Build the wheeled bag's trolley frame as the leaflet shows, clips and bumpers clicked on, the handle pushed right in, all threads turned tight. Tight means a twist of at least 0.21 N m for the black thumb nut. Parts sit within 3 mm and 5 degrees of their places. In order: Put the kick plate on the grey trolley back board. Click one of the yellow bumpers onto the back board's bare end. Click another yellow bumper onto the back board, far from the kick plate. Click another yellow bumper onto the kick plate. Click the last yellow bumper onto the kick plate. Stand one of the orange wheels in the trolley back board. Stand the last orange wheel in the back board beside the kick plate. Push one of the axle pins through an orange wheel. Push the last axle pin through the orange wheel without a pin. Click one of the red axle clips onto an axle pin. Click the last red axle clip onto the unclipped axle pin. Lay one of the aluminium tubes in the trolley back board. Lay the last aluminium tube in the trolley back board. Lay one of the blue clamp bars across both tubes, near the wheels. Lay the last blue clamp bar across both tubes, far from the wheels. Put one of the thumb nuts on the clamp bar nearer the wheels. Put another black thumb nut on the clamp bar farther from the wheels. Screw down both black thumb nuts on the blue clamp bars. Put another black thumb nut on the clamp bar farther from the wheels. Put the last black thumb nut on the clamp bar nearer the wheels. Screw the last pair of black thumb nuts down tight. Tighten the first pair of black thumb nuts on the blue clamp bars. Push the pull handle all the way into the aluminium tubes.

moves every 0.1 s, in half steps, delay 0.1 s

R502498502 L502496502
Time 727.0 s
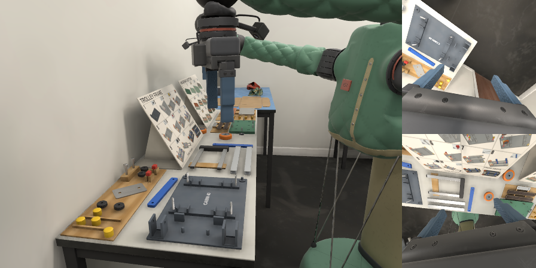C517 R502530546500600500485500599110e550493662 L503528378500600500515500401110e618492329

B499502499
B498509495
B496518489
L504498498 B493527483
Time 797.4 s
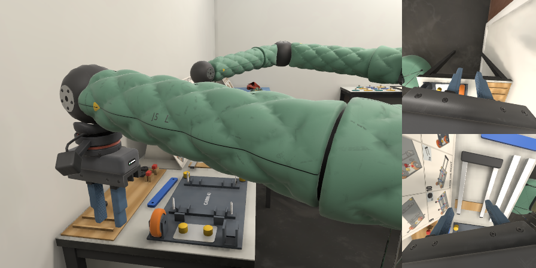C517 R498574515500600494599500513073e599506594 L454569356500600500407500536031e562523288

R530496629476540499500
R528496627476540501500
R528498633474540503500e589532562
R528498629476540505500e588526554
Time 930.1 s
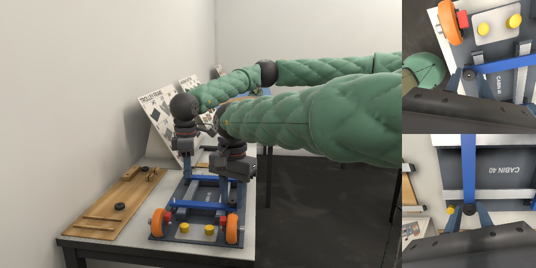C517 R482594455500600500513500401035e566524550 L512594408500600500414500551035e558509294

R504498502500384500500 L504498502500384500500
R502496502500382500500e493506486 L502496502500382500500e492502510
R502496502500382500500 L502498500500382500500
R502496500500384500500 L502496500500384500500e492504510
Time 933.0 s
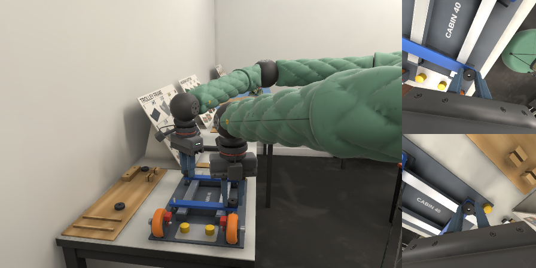C517 R482594455500600500442500582026e566524550 L512594408500600500600500496027e558507294

R502496502500616500500 L502498502500616500500
R502496502500616500500 L502498502500616500500e492506508
R502496502500616500500 L502498502500616500500
R502496502500618500500 L502498502500618500500e492504510
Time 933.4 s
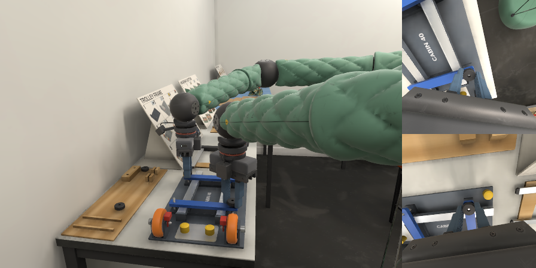C517 R482594455500600500518500598026e566524549 L512594408500600500566500425027e558508294

R502496502500616500500 L502498500500616500500
R502496502500616500500 L502498500500616500500
R502496504500618500500 L502498500500618500500e492510508
R502496504500616500500 L502498500500616502500
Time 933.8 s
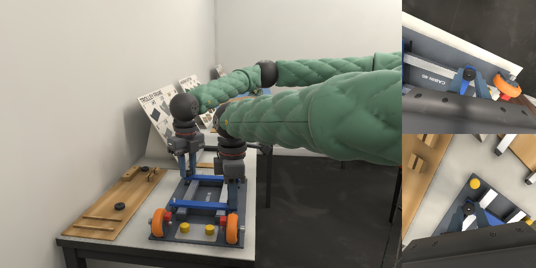C517 R482594455500600500586500551026e566524549 L512594408500600500488500401027e558509294

R502496504500616500500 L502498500500616502500e494500508
R502496502500618500500e493504486 L502498500500618500500
R504496502500616500500 L502498500498616500500
R504496502502618500500 L502498500500618500500e492510508
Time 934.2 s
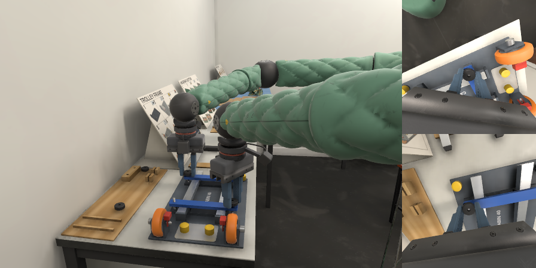C517 R482594455500600500596500472026e566524550 L512594409500600500419500442027e558508294

R504496502502620500500 L502498500500618500500
R502496502500616500500 L502498500500616500500e492504508
R502496502500618500500 L502498502500618500500
R504496502500616500500 L502498502500616500500e492504510
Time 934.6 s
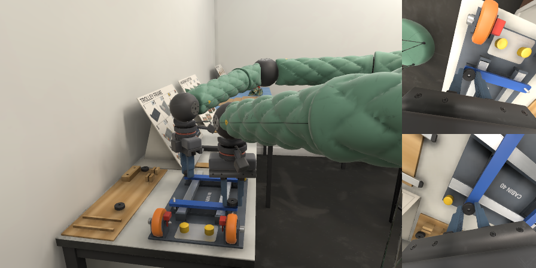C517 R482595455500600500543500410026e566522550 L512594408500600500402500521027e558509294

R504496502500620500500 L502498502500620502500
R504496500500616500500 L502498502500616502500e494506506
R502496500500616500500 L502498502500618500500
R502496500500618500500 L502498502500618500500e492508508
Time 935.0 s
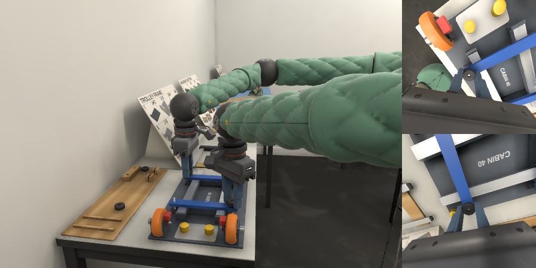C517 R482595455500600500453500412026e566522550 L512594408500600500459500591027e558509294

R502496500500616500500 L502498502500616500500
R502496500500616500500 L502498502500616500500e492502510
R504496500500616500500 L502498502500616500500
R504496500500616500500 L502498502500616500500e494504506
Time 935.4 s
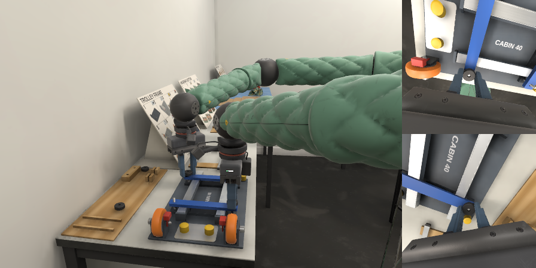C517 R482595455500600500403500476026e566522550 L512594408500600500540500592027e558509294

R502496500500610500500 L502498502500610500500
R502496500500572500500 L504498502500572500500
R502496500500530500500 L504498502500530500500
hold
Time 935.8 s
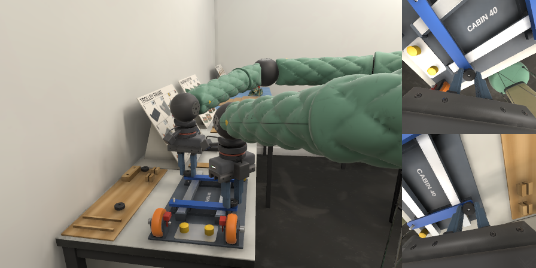C517 R482595455500600500406500535026e566522550 L512594408500600500585500552027e558509294

R502496500
R502496500500498500510
hold
hold
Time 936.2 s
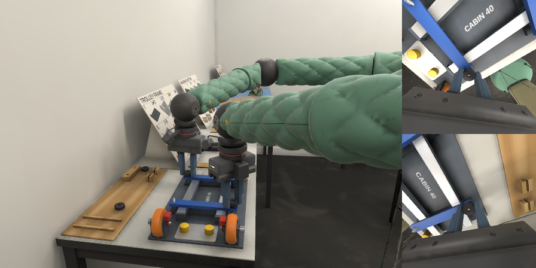C517 R482595455500600500407500538034e566522550 L512594408500600500587500550027e558509294

hold
R502494502
R502478500
R496460496498500500500
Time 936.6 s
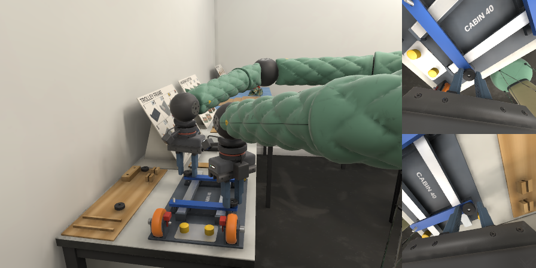C517 R482594455500600500407500537036e566522550 L512594408500600500587500550027e558509294

R469460475488502505500
R438474453478504509500
R419492435472504511500 L502498502
R411500432471504513500
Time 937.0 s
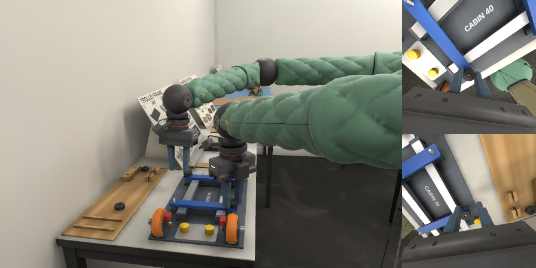C517 R473588448496599490408500539036e564522546 L512594408500600500587500550027e558510294

R413506432471504515500
R411504432469504515500
R411504432469504515500
R411504432469506515500
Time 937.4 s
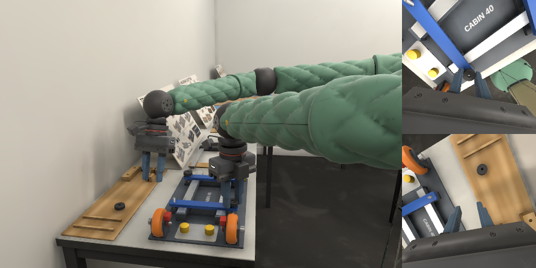C517 R455589434487595470409501541036e560530534 L512594408500600500587500550027e558509294

R415504436473506515500
R425504443477504513500
R450510462484502511500
R475520481492502506500
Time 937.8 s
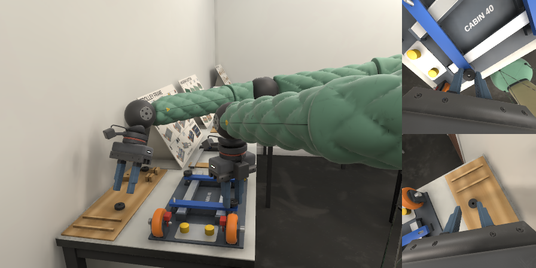C517 R438591421479586454410501544036e557538517 L512594408500600500587500550027e558509294

R492516494
hold
R504498502
hold
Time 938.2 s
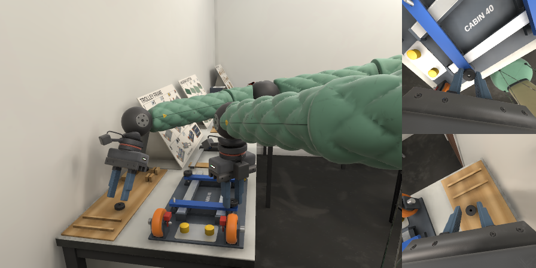C517 R435594419477585453410500544036e557541513 L512594408500600500587500550027e558509294

hold
hold
R502508502
R500520502
R502528502
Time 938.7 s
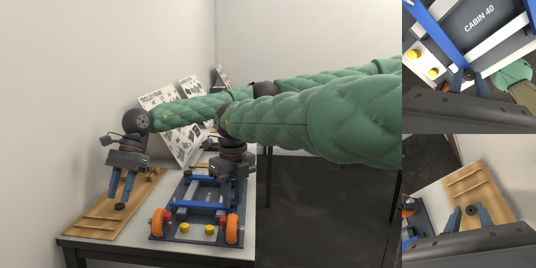C517 R435596420477585453410500544036e557541513 L512594408500600500587500550027e558509294

R502526500
R504516502
R504506502498500502464
hold
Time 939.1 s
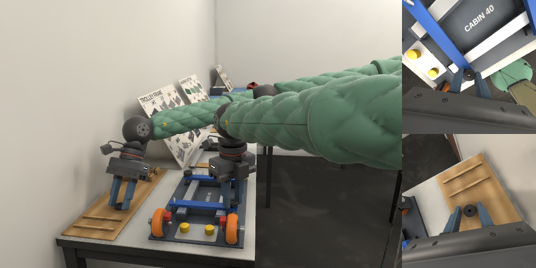C517 R435601420477585453410500544036e557544512 L512594408500600500587500550027e558509294

R502498502500500500500
hold
hold
hold
